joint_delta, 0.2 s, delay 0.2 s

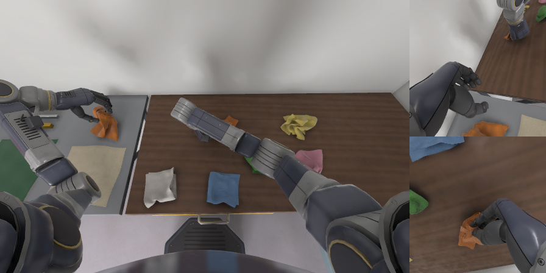R joints -10 50 -58 59 16 -102 -68, 517 -57 865, 46 -77 -44, -23 38 -90, 0, tips 13 42 124, 22 53 126, 4 55 125, -12 47 122, -28 49 109. L joints 45 43 -4 77 59 -109 -66, 495 372 1002, 15 -19 -97, -61 75 -25, 40, tips 15 -19 125, 21 -74 126, 4 -75 125, -12 -75 122, -28 -77 109. Torso joints 623. Base. Head 0 57. Camera 104 2 1470, 54 0 -84, 0 -100 0

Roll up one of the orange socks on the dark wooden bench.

R458505464458453488538500t507538478i496474487m500489494r500501499l500500500 L500500500500500500500499t500500500i500500500m500500500r500499500l500499500
